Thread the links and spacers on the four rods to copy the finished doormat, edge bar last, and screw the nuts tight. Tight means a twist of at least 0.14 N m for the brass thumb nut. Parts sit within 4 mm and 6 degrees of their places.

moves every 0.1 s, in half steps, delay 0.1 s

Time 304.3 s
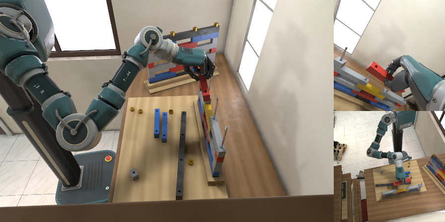C544 R524601402538592502592462503018t515532624i524564625m506564625r489543556l478542551e436604344

R550494493
R532510500
R512510502
hold
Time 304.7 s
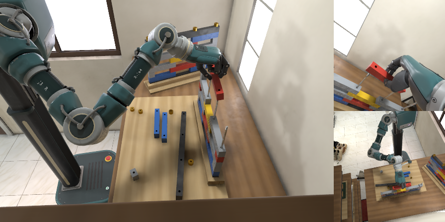C544 R533601401538593502592462503018t515532624i524564625m506564625r489543556l478542551e439603346

hold
hold
hold
R499498502498498504500
R499498502497498510500
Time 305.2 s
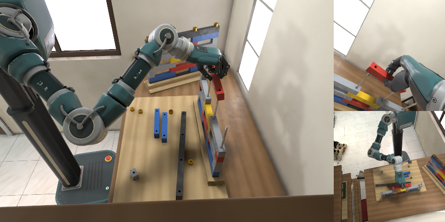C544 R532602401538592502592462503018t515532624i524564625m506564625r489543556l478542551e439603346

R501496503495500518500
R502496505492500523500
R502496505493500521500
R500496504493500517500
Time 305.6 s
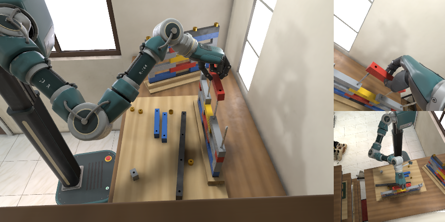C544 R533602401526597498597475505018t515532624i524564625m506564625r489543556l478542551e444599350

R496496503494500511500
R496494503497500505500
R497498501
hold
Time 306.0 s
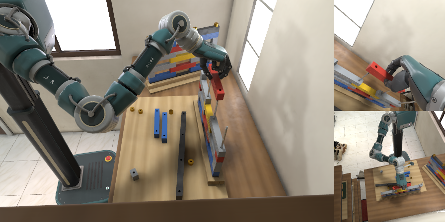C544 R533601401519598495598481506018t515532624i524564625m506564625r489543556l478542551e446598352

hold
hold
R496500503493500501500
R497504505487502499500
R497508505
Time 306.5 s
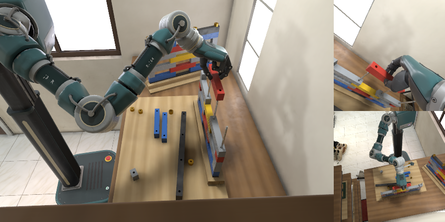C544 R533602401519598492598482506018t515532624i524564625m506564625r489543556l478542551e447597352

R498510504496500500500
R496514503
R496514503
R496516503
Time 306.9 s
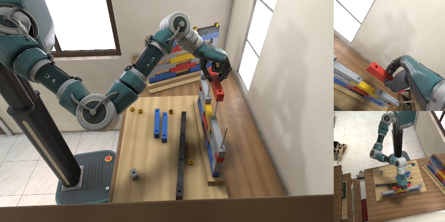C544 R533605401518598489598482506018t515532624i524564625m506564625r489543556l478542551e446599352

R497514501
R497510501
hold
hold
